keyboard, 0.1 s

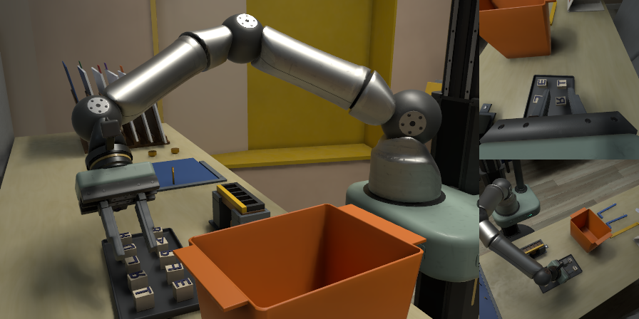R -151 287 557, 36 69 -63, -87 0 -50, 35. Camera 360, 0 28 96, 100 2 0

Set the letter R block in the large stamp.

> f1
